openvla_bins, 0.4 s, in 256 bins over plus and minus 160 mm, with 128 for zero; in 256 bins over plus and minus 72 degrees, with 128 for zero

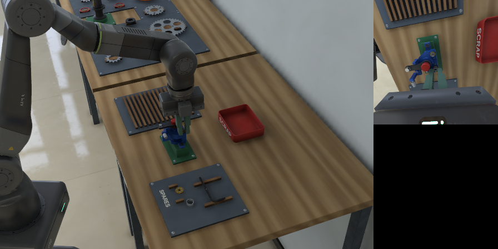R -9 13 1343, 5 77 63, 96 -20 17, 9. Base. Camera 941, -5 -77 -63

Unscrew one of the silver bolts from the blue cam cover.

131 126 130 125 73 83 0 128 128 128
